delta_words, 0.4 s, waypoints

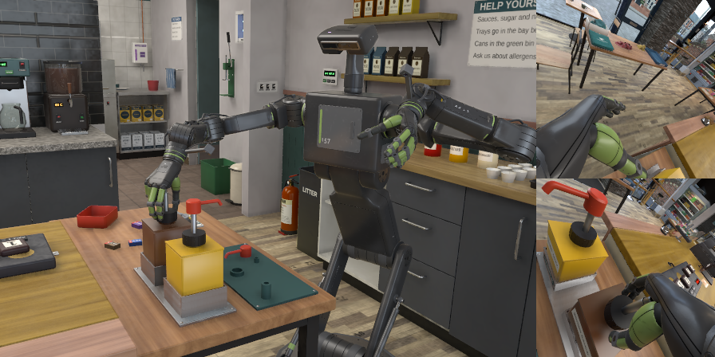R -270 428 1316, -1 100 0, -41 0 -91, 62, tips 15 8 124, 24 85 126, 6 85 125, -10 41 65, -22 40 58. L 253 200 1148, -86 45 -25, -37 -21 91, 96, tips 15 12 123, 21 -106 124, 4 -106 125, -13 -107 122, -28 -104 102. Base. Camera 613, 1 24 97, 100 -2 0

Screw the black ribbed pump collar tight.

R left 2 up 1 near 1 ccw 37 open 1t500500500i500500500m500500500r500499500l500499501 L right 1 tipaway 0 B500500500
